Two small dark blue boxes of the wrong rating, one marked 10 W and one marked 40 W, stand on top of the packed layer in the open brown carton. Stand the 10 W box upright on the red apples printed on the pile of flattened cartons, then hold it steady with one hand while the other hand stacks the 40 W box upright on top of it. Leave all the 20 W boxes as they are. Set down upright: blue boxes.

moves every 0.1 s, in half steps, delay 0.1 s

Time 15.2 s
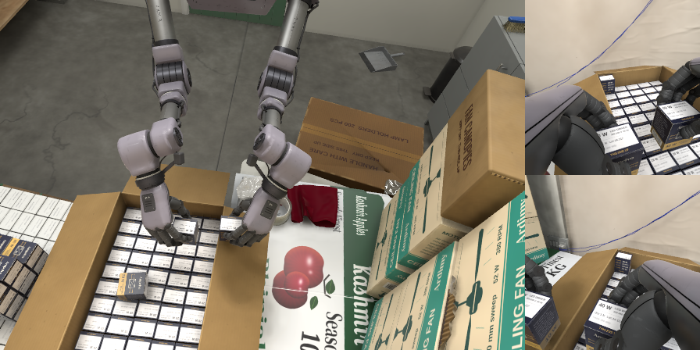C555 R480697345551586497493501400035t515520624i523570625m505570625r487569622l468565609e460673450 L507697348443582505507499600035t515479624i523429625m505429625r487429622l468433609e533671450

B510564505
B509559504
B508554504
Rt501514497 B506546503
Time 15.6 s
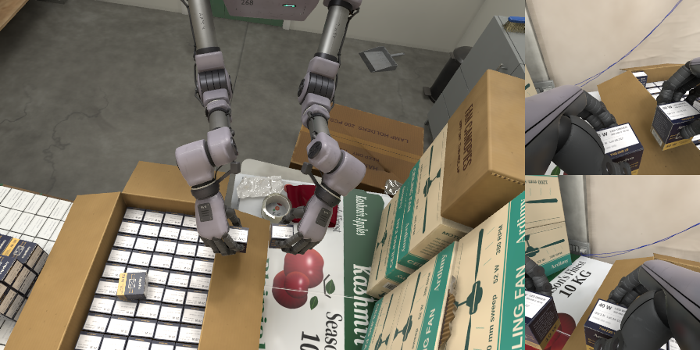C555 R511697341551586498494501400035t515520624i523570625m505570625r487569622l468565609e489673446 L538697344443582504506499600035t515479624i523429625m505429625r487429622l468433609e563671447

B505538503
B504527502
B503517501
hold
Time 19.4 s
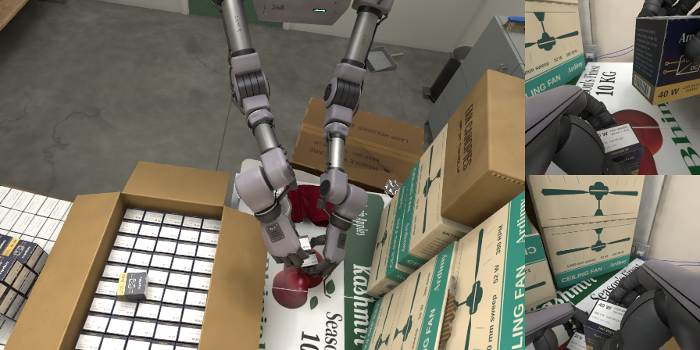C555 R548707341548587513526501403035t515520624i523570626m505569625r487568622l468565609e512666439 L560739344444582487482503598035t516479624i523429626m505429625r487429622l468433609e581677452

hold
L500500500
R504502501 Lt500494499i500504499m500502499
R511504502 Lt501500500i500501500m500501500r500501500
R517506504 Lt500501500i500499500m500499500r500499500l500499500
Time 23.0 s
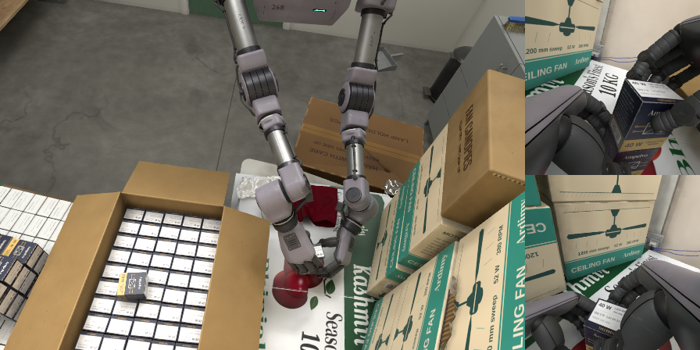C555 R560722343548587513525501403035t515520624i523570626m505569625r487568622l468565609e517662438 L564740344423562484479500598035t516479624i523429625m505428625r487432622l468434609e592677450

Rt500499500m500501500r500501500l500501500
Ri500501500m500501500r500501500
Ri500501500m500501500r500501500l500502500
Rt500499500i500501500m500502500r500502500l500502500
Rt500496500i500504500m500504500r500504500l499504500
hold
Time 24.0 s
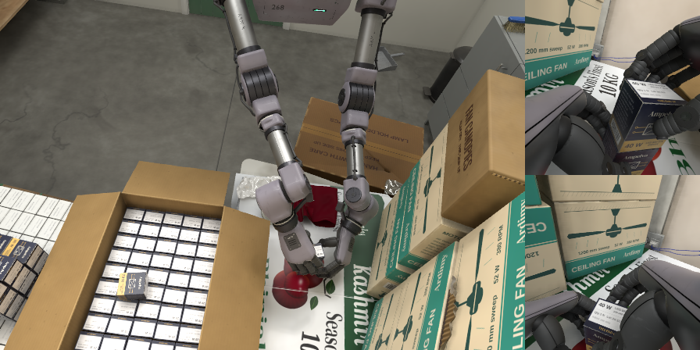C555 R560721343548587513525501403046t515515625i523577626m505577625r487577622l466576609e517663438 L564740344423562484479500598036t515479624i523429625m505428625r487432622l468434609e593677450

R477442501501504496500t500492500i501509500m500509500r499509500l498509500 Lt500501500i500499500m500499500r500499500l500499500
R456430508502508489500t500493500i501508500m500508500r499508500l498508500
R432438519504510483500 L502500501t500501500i500499500m500498500r500498500l500498500
R414452526503512478500t500498500 Li500499500r500498500l500498500
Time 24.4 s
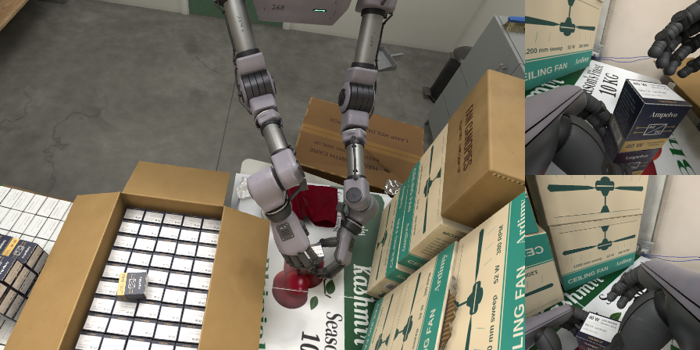C555 R552708345555583511520500402063t515508625i524586626m505586625r486587622l463587609e514671444 L565740344423562484479500598039t515481624i523427625m505426625r487431622l468433609e593677450

R414466526503512478500 L509492501t500505500i500495500m500495500r499494500l499495500
R432476521505510482500 L520480506t500507500i501492500m500492500r499488500l498489500
R457484514503506488500 L533466515501498498500t500510500i501489500m500490500r499487500l497485500
L538456529501496496500t500508500i501491500m500492500r499488500l497488500
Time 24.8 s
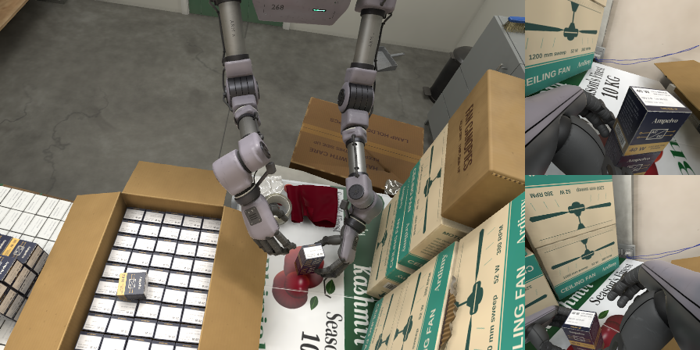C555 R537701349566575508512500401065t515507625i524587626m505587625r486587622l463588609e505679450 L569736346424563484479499598055t515488624i524419625m505418625r486420622l465422610e594681455

R496500502 L536452547502494494500
L526450564503494492500r500497500
L516454572502494494500l500498500
L513456572500494493500l500498500
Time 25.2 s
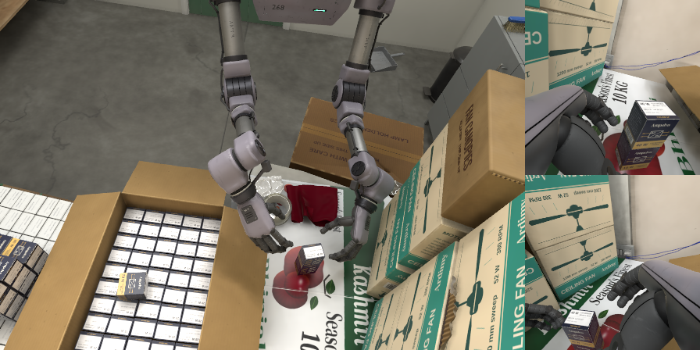C555 R537701349566575508512500401065t515507625i524587626m505587625r486587622l463588609e504680450 L575727356428567481474500597064t515493624i524414625m505414625r486413622l464415610e593689467

L511464561502496494500l500498500
L509472547
L506480531
hold
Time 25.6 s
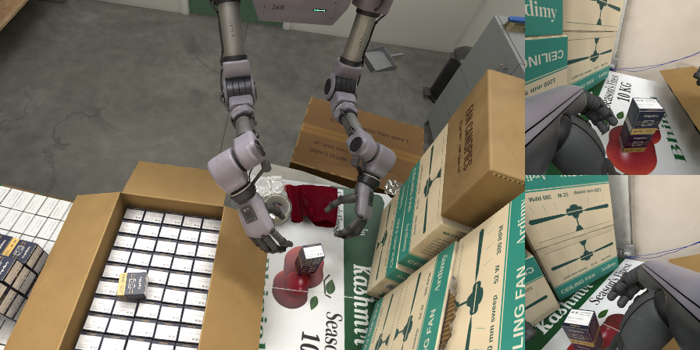C555 R537701349566575508512500401065t515507625i524587626m505587625r486587622l463588609e504679450 L578719368431569479471500596065t515493624i524414625m505414625r486413622l463413610e589694481

hold
hold
hold
R500500500
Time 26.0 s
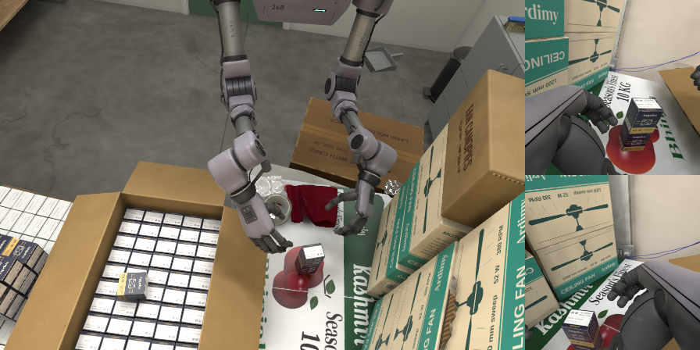C555 R537701349566575508512500401065t515507625i524587626m505587625r486587622l463588609e504680450 L578719369431569480472500596065t515493624i524414625m505414625r486413622l464413610e590695483

hold
hold
hold
hold
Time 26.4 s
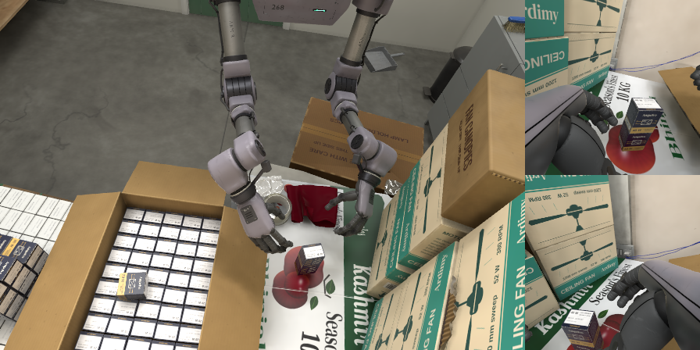C555 R537701349566575508512500401065t515507625i524587626m505587625r486587622l463588609e504679450 L578719369431569480472500596065t515493624i524414625m505414625r486413622l464413610e590695483

hold
hold
hold
hold
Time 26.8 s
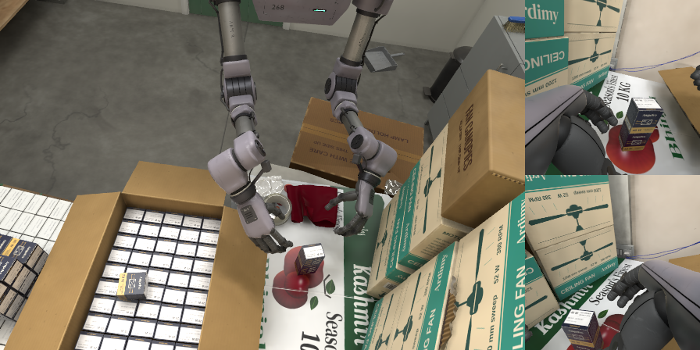C555 R537701349566575508512500401065t515507625i524587626m505587625r486587622l463588609e504679450 L578719369431569480472500596065t515493624i524414625m505414625r486413622l464413610e590695483

done
